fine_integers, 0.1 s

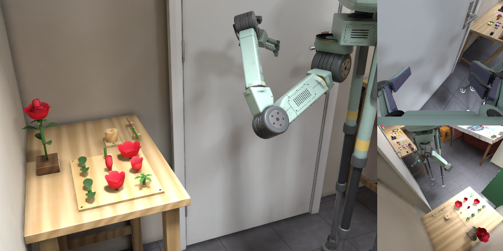R 481 -120 291, -24 -79 -56, -96 29 1, 120. Base. Camera 482 1417 635, 18 -89 -41, -98 -19 -1
48135,-12043,29093,13494,-18081,7117,11995,0,0,0

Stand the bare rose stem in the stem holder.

48116,-12015,29111,13480,-18078,7117,11997,5518,1485,789
